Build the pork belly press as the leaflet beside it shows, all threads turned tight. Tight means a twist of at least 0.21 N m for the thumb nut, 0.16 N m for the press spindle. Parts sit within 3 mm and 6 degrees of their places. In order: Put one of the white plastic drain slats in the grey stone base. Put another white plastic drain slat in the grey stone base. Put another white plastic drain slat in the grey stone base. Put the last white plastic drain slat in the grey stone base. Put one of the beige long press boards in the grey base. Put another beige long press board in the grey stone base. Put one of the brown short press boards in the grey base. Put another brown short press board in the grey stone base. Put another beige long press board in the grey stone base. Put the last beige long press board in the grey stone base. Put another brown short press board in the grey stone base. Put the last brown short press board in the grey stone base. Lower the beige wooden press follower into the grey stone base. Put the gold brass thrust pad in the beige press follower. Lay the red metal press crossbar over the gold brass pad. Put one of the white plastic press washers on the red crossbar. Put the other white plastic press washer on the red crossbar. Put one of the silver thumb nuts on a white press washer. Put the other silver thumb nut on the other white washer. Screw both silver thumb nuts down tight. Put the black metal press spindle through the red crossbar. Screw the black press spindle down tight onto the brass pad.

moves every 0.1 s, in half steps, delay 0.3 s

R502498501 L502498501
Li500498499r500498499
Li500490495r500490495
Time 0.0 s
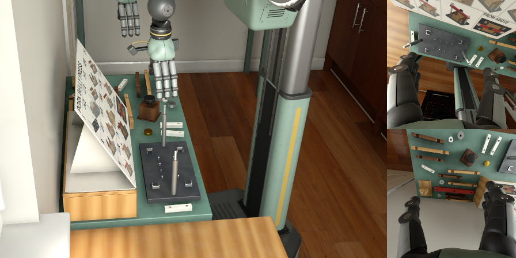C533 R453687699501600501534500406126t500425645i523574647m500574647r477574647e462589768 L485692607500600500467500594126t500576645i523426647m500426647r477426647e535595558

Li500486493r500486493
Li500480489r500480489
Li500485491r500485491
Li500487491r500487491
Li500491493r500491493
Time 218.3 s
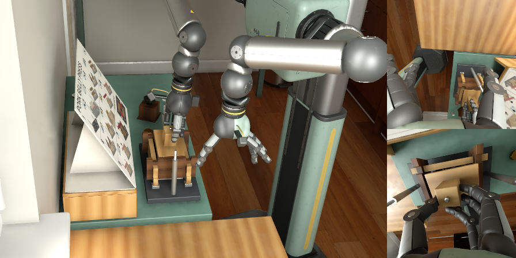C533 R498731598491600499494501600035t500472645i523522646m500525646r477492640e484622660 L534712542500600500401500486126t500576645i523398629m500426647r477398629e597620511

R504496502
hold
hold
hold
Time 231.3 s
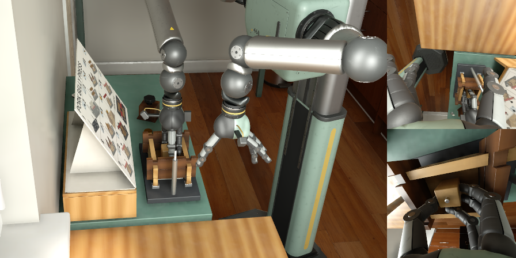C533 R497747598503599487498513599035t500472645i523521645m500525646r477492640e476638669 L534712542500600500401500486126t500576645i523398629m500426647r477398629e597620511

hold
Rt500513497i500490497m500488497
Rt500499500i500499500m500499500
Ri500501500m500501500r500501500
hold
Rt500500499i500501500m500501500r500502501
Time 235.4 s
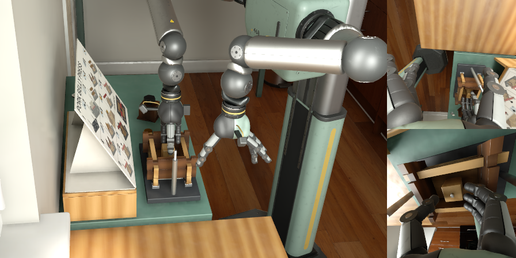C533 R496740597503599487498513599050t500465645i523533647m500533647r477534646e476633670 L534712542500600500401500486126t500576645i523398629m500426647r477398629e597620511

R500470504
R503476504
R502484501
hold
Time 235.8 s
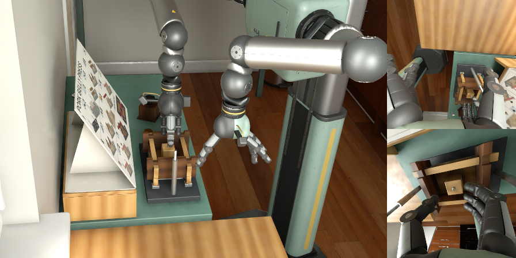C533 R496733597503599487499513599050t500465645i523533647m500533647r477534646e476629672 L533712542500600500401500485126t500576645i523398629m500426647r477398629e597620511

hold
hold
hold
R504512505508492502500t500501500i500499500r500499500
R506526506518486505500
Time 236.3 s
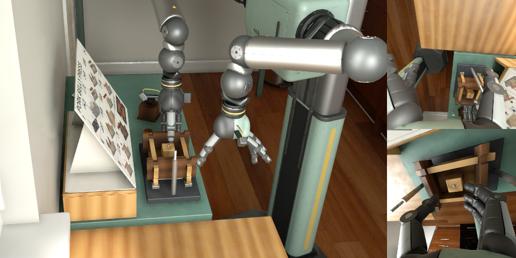C533 R496731597503599487499513599050t500465645i523533647m500533647r477534646e477628672 L533712542500600500401500485126t500576645i523398629m500426647r477398629e597620511

R505534503522484505500
R505538503520484504500
R503538504512490502500
R502538505504496502500
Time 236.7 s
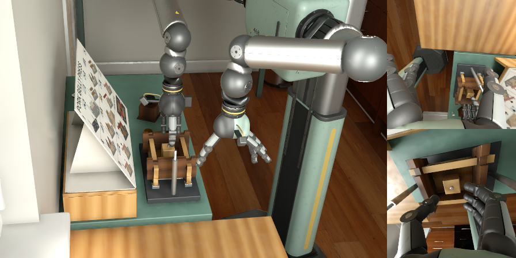C533 R497736598502600499490501599050t500465645i523533647m500533647r477533646e480629663 L534712542500600500401500486126t500576645i523398629m500426647r477398629e597620511

R502532505
R501522503
R502512501500500500500
R502502501
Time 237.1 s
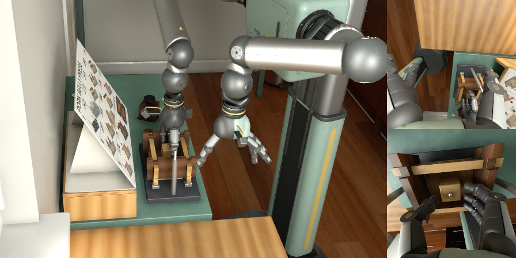C533 R497744598500600504485496599049t500466645i523533647m500533647r477533646e482633658 L533712542500600500401500485126t500576645i523398629m500426647r477398629e597620511

hold
Rt500502500i500498500m500497500r500498500
Rt500506500i500495500m500494500r500495500
Ri500495500
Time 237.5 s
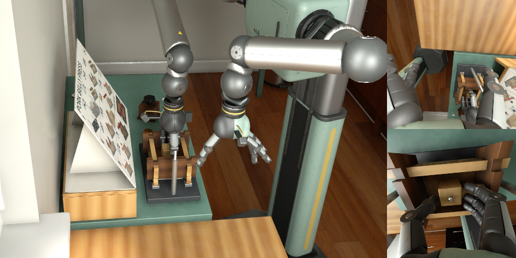C533 R497746598500600505485496599049t500466645i523533647m500533647r477533646e482634657 L534712542500600500401500486126t500576645i523398629m500426647r477398629e597620511

Rt500506500i500495500m500494500r500495500
R502498501t500506500i500495500m500494500r500495500
Rt500501500i500495500m500494500r500495500
Ri500499500m500499499r500495500
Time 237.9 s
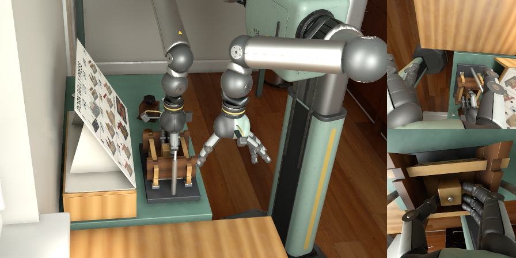C533 R497746598500600504485496599039t500470645i523528647m500527647r477528647e482634657 L533712542500600500401500486126t500576645i523398629m500426647r477398629e597620511

Rt500500499r500495500
Ri500501500r500495500
Rr500495500
Rr500495500
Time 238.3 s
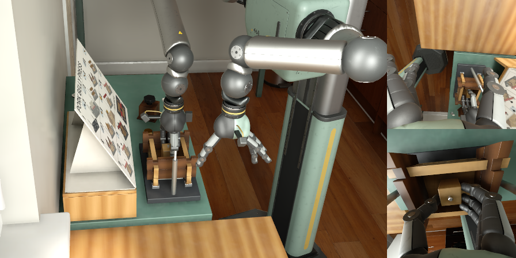C533 R497746598500600504485496599038t500470646i523526647m500526647r477523646e482634657 L533712542500600500401500485126t500576645i523398629m500426647r477398629e597620511

Rr500495500
Rr500495500
Rr500495500
Rr500495500
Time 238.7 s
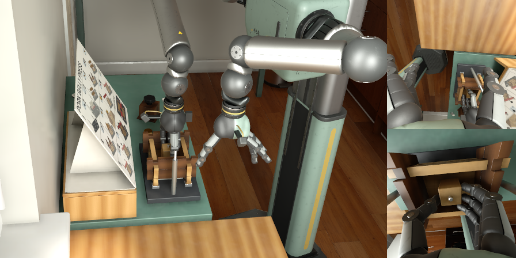C533 R497746598500600504485496599038t500470645i523527647m500526647r477517647e482634657 L533712542500600500401500485126t500576645i523398629m500426647r477398629e597620511

Rr500495500
Rr500495500
Rr500495500
Rr500495500
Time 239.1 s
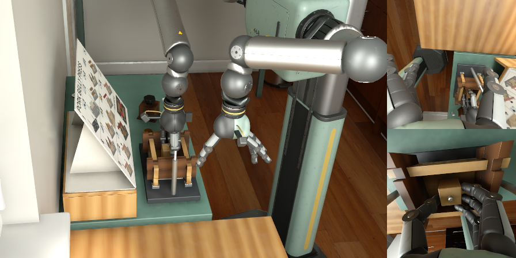C533 R497746598500600504485496599038t500470645i523527647m500526647r477511647e482634657 L533712542500600500401500485126t500576645i523398629m500426647r477398629e597620511

Rt500502500i500498500r500500499
Rt500505499i500497499m500497499r500499499
Rt500509498i500495499m500496499r500499499
Rt500509498m500495499r500498499
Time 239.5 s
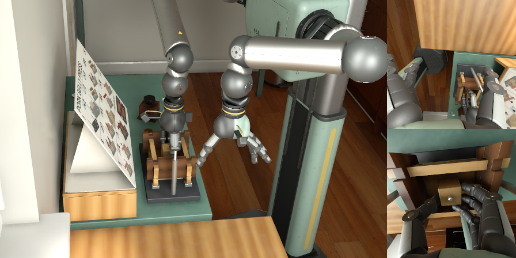C533 R497746598500600504485496599038t500470645i523526647m500526647r477506647e482634657 L533712542500600500401500485126t500576645i523398629m500426647r477398629e597620511

Rt500509498i500495499r500497499
Ri500494499m500494499
hold
R500498500
hold
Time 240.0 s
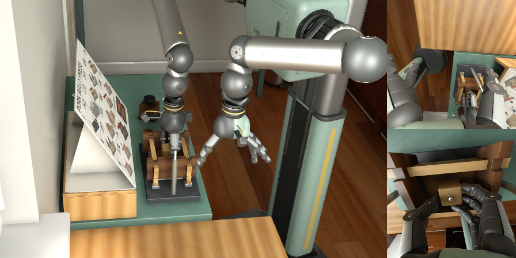C533 R497746598500600504485496599036t500473645i523525647m500526647r477504645e482634657 L534712542500600500401500485126t500576645i523398629m500426647r477398629e597620511

R501498503
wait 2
R502498501
hold
R504498502
Rt500506498i500496499m500495499
Rt500502500i500499500m500498500
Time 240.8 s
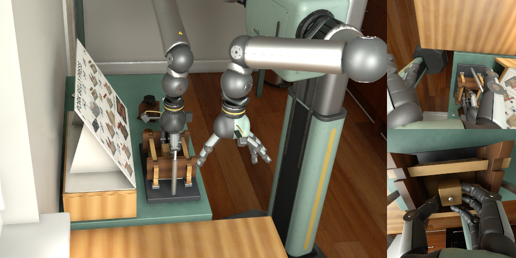C533 R497746598500600505485496599036t500473645i523526647m500526647r477504645e482635657 L533712542500600500401500485126t500576645i523398629m500426647r477398629e597620511

Rt500499500i500501500m500501500
Rr500501500
Rt500499500i500501500m500501500r500502500
Rt500499500i500501500m500501500
Rt500497500i500503500m500503500r500504500
Rt500493500i500506500m500506500r500510501
Rt500493500i500506500m500507500r500515502
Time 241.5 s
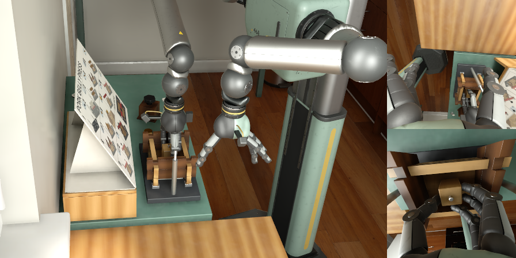C533 R497746598500600504485496599039t500471645i523527647m500528647r477505645e482634657 L533712542500600500401500486126t500576645i523398629m500426647r477398629e597620511

Rt500496500i500503500m500504500r500517502
Rt500499500m500501500r500516501
Rt500501500m500499500r500514500
Rm500498500
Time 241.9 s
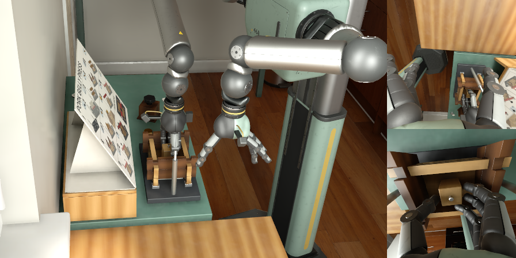C533 R497746598500600504485496599051t500465645i523533647m500534647r477518647e482634657 L533712542500600500401500485126t500576645i523398629m500426647r477398629e597620511

hold
hold
R501482503 L501482503
R501462503 L499470506
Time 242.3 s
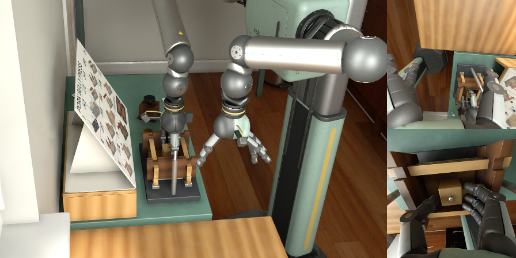C533 R497746598500600504485496599049t500466645i523533647m500533647r477531647e482634657 L533712542500600500401500485126t500576645i523398629m500426647r477398629e597620511

R500440509 L495478518
R497426519e500446525 L489496533t500498500m500502500
R490416536 L477512551t500495500m500505500
R487418554 L468522569t500492500m500508500
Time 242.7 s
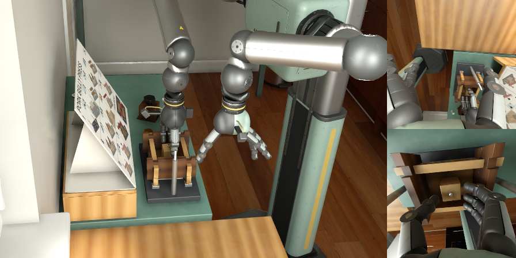C533 R497738598500600504485496599049t500466645i523533647m500532647r477532647e482630659 L533709543500600500401500485126t500576645i523398629m500426647r477398629e597619512

R481434574500506500500 L460528583t500490500m500510500e411488527
R474450591500512500500 L456530594t500490500m500510500e402488534
R473464597498518499500 L455528596501498503500t500491500m500511500e400498542
R474470599499526502500 L454528598503494504500t500493500m500511500e403504545
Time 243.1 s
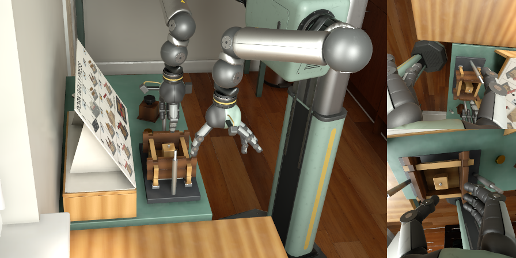C533 R494722609500600504487496599049t500466645i523533647m500532647r477532647e480617672 L526713557501600500401501486115t500568645i523398629m500435647r477398629e581616516

R472474599499528502500 L455526596504486505500t500494500m500511500
R472476599500528500500 L454524594504482505500t500494499m500511499
R472480599500528500500 L454524594506480506500t500493499m500511495
R469482599500528500500e510500608 L452522597506478506500t500492499m500511491
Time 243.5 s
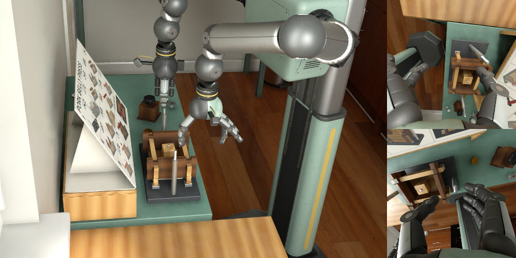C533 R488715630500600502504498600049t500466645i523533647m500532647r477532647e477614696 L516720578499600501402499480093t500559646i523398629m500448647r477398629e560616526

R468484601500530500500e517504607 L452520597506478506500t500492500m500511488
R469488599497530501500e525506606 L453518595506480506500t500491498m500510488
R469492599499528502500e534498598 L453516595509480505500t500491494m500504493
R469494597500528500500e536504590 L452514594509478505500t500490491m500504496
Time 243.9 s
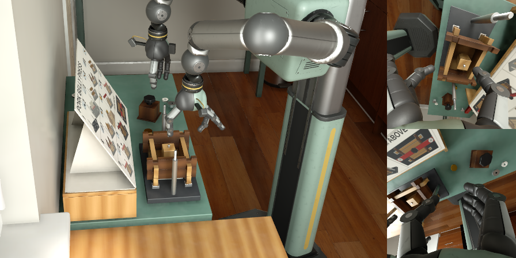C533 R481711652500600502526498596049t500466645i523533647m500532647r477532647e479614720 L505725599495600505407497464070t500551645i523398629m500463638r477398629e543621539

R472498587500526500500e532520581 L451514592507478504500t500491489m500504499
R472504578500522500500e527528571 L451514592507480504500t500490488
R479506561500514500500e523522551 L453512593509480505500t500491492m500501499
R487506541502508501500e513516530 L453514591509478505500t500499502i500501501m500504499r500501501
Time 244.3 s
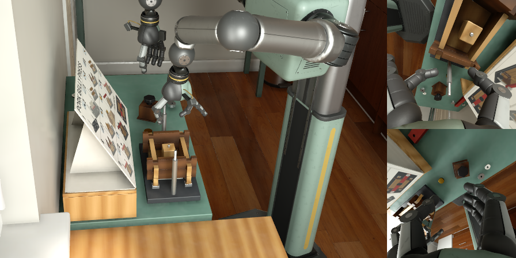C533 R473710673500600500546500589049t500466645i523533647m500532647r477532647e487616742 L494729621492599509414498449051t500539637i523398629m500470631r477398629e530626554

R495512518 L455530587509480505500t500504504i500499500m500501500r500499500
R500518504 L456546581507480504500t500502499
R503512499 L466568563505486503500t500497496m500499500
L477584547503494504500t500495496i500501501m500499500r500501501e483558561
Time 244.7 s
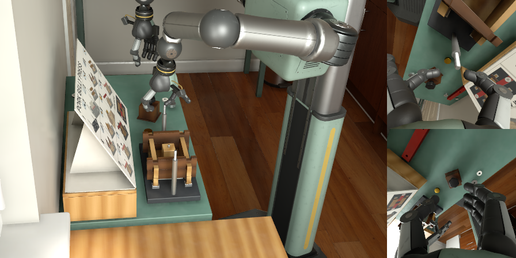C533 R470712683500600500553500585049t500466645i523533647m500532647r477532647e490621750 L483733641488598513423499436042t500534632i523397629m500473630r477397629e522634570

R503498499 L488586527t500498500m500503499
L496576512t500495498i500502502m500508497r500502502
L503558499t500499500i500499499m500499500r500499499
L503538495
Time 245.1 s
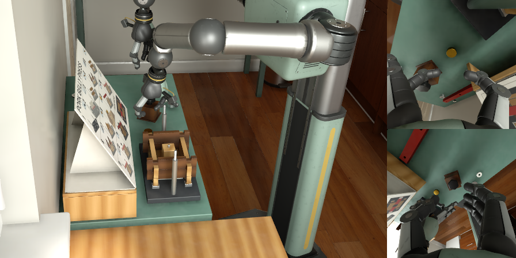C533 R469714683500600500552500585049t500466645i523533647m500532647r477532647e490621750 L477750653486598515428500431040t500531629i523398630m500473630r477398630e518646583

L504516497
L503504499
hold
hold
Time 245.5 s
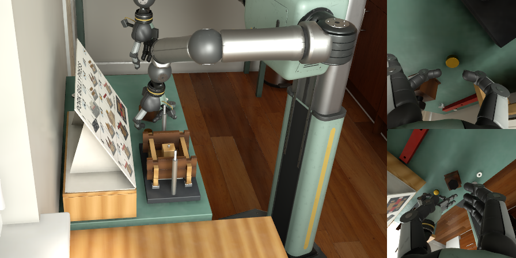C533 R469714683500600500552500585049t500466645i523533647m500532647r477532647e490621750 L477760653486598515427500431039t500530629i523399630m500473630r477399630e518653585

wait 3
R505498496 L504498497
R506498494 L506498494
hold
hold
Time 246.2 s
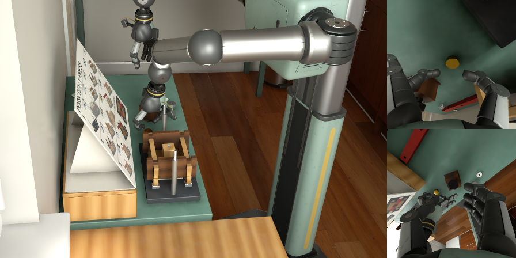C533 R469714683500600500552500585049t500466645i523533647m500532647r477532647e489621750 L477760653486598515427500431040t500530629i523399630m500472630r477399630e518653585

hold
L497514501
L497532501e501532512
L500536500e504546502
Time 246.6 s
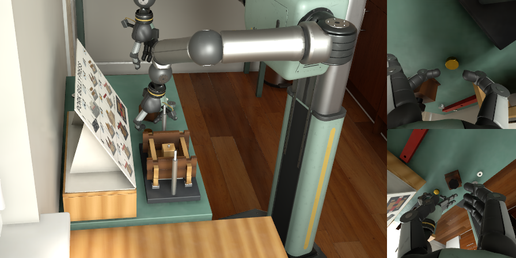C533 R470714682500600500552500585049t500466645i523533647m500532647r477532647e489621749 L477760653486598515427500431040t500530629i523399630m500472630r477399630e518653584

L502530501
L503516499
hold
Li500499499
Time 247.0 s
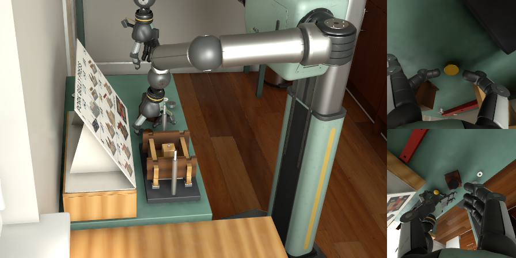C533 R470714682500600500552500585049t500466645i523533647m500532647r477532647e490621750 L476766653486598515427500431040t500530629i523399630m500472630r477399630e518660585

hold
Lt500498500i500500499m500501500
Lt500495500m500505500
hold
L503500499499498502500t500496500m500505500
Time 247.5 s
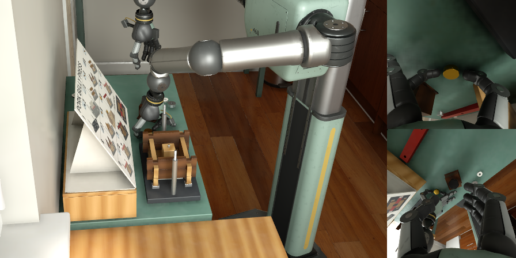C533 R470714682500600500552500585049t500466645i523533647m500532647r477532647e490621750 L476767653486598515427501431040t500530629i523397629m500472630r477399630e518660585

Lt500497500i500499499m500505500
L503500499m500505501
L503500499499500502500t500497500
Lt500499500m500499500
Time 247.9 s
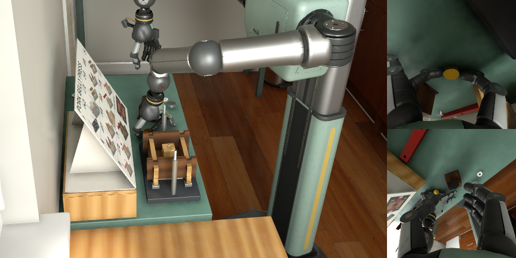C533 R470714682500600500552500585049t500466645i523533647m500532647r477532647e490621750 L476767653486598515428501431029t500525629i523398630m500478630r477399630e518660585

Lt500500499i500500499m500503498r500500499
Lt500498498i500503503m500505497r500503502
Li500506505r500505504
Lt500497498i500508506m500506498r500505504
Lt500497499i500508507r500503502
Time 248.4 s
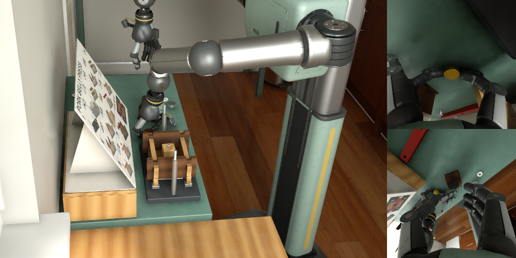C533 R470714682500600500552500585049t500466645i523533647m500532647r477532647e490621750 L476767653487598516428501431026t500524629i523398630m500480630r477401633e518660585

Li500506505r500501501
Li500506505
L502500496r500499499
hold
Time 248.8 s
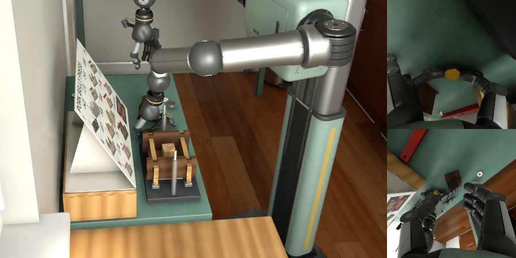C533 R470714682500600500552500585049t500466645i523533647m500532647r477532647e490621750 L476767653487598516428501431025t500524629i523399631m500481630r477409639e518660585

R503496499 L501498498
R503484499 L501492498r500503502
R501472498 L501484498
R494482499 L503480499i500506505r500504503
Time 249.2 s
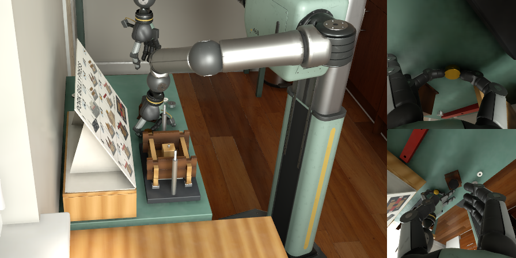C533 R470714682500600500552500585049t500466645i523533647m500532647r477532647e490621750 L476767653487598516428501431025t500524629i523399631m500481630r477409638e518660585

R485500499t500502500i500497500m500498500r500498500 L504476500i500506505m500504499r500502501
R470524500500502500500i500498500m500499500r500499500 L503462499t500498499i500504503m500503499r500498499
R454542500500508500500t500505499i500497499m500497499r500497500 L503446499i500501500r500495497
R439560504500526500500t500503500m500498500e475518475 L503424499i500498498r500496497
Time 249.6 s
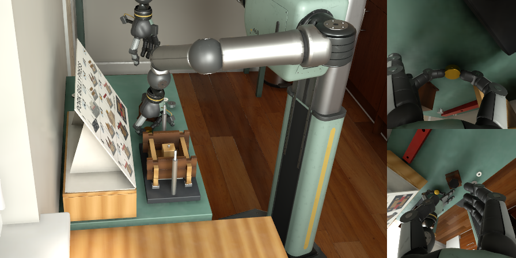C533 R468711682500600500552500585048t500466645i523532647m500532647r477532647e490620749 L476764653486598515428500431025t500524629i523406636m500481630r477412641e518658584

R428568502500542500500t500503500i500497500m500498500 L502406501i500499499r500496497
R424572502500548500500t500501500i500499500 L502394501t500497499i500503502m500504498
R423572504500548500500 L504390500500502500500i500505503m500505498r500496497
R420572505501550498500e465554459 L504386502500510500500t500496499i500506503m500506498r500498499e508426493
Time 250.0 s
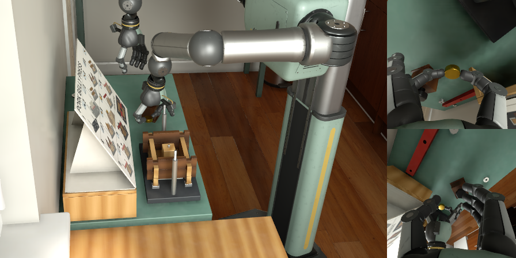C533 R454724683501600500567499574042t500469645i523529646m500529647r477530647e484624744 L476748653485598515428500431026t500524629i523407637m500481631r477410639e518648581

R421572503501550498500 L504388500498520499500i500505503
R423572504500550500500t500499500e468562449 L504392493498524499500i500505503r500500499
R426564503502546501500e472562446 L507402488501524498500r500501500
R439554504502536501500 L510424478501520498500i500503502r500503502
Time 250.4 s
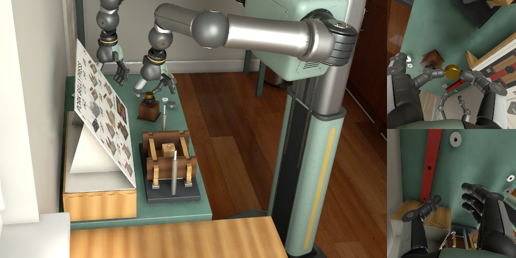C533 R437740684504600501589496545041t500470645i523528646m500529647r477529647e477635735 L477724653486598515423499437025t500524629i523413640m500481631r477408638e520633579

R456542501500526500500 L514454466498516499500i500502501r500506504
R477532501499514502500 L518492453498516499500
R492526498 L522520442500518500500
R501514498 L527540424500522500500
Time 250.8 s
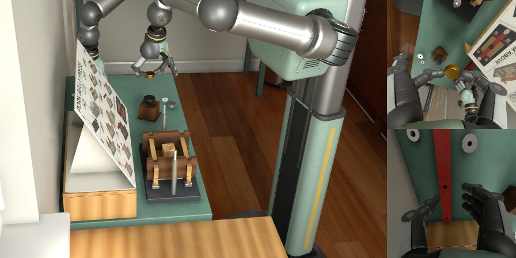C533 R423753685505600501598495519042t500469645i523528646m500529647r477529647e472645724 L478708648490598517414500449025t500524629i523417643m500481631r477411639e524622574

L532548411500526500500
L533548404500528500500
L535546405501526498500e535516426
L535544405501526498500
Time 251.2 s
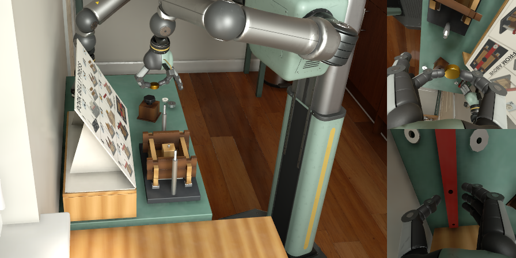C533 R421757685504600500599496517042t500469645i523528646m500529647r477529647e472648723 L483715633492598518406499465025t500524629i523418643m500481631r477415642e528626558

L538542404500528500500
R502498501 L536536412500524500500
L531534421500520500500
L521538443500512500500
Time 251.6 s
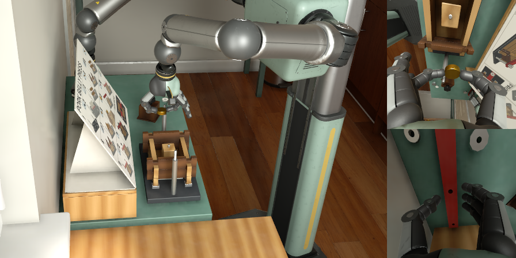C533 R421757685504600500599496517042t500469645i523528646m500529647r477529647e472648723 L490725612497598520401500485025t500524629i523418643m500481631r477415642e537629542

L514546465500506500500t500498499i500499499m500504498r500499499
L509540484i500496498r500498498
L506532494i500494497r500497498
L503516499i500494497r500496498
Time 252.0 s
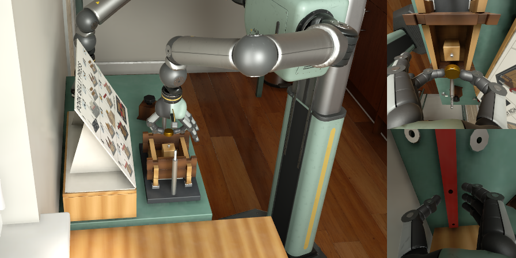C533 R421757685504600500599496517042t500469645i523528646m500529647r477529647e472648723 L495734599499598521400500495025t500524629i523417643m500481631r477415642e543634534

Lr500497498
hold
hold
Li500498499r500499499
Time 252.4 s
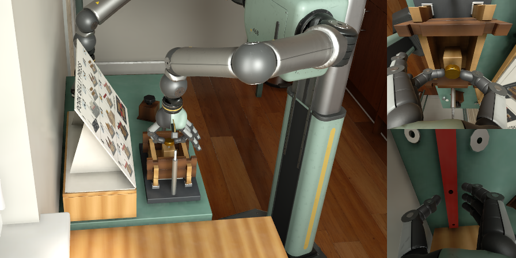C533 R421757685504600500599496517042t500469645i523528646m500529647r477529647e472648723 L495739598499598521400500495025t500524629i523411639m500481631r477411639e542637533

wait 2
L501500498i500499499r500499500
L501502498502500501500
L503506499
L503506499
L503506499
L503506499e494500506
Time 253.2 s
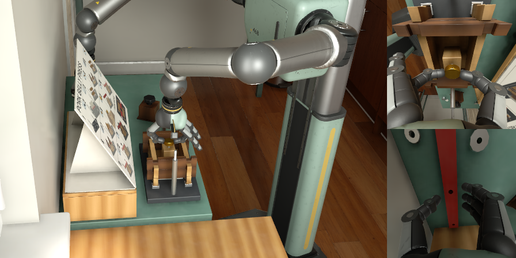C533 R421757685504600500599496517042t500469645i523528646m500529647r477529647e472648723 L495739598499598521400500495025t500524629i523409638m500481631r477409638e543638533

L503508499
L503508499
hold
L503500499
